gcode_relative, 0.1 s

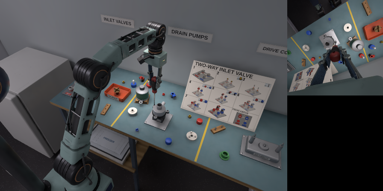R 551 -96 246, -1 0 -100, 21 98 -1, 31. Base. Camera -159 -410 868, 65 35 -68, 46 -89 -2

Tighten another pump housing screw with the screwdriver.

G91 G1 X0.6 Y0.6 Z-0.1 A0.2 B-0.1 C-11.3 S0.1
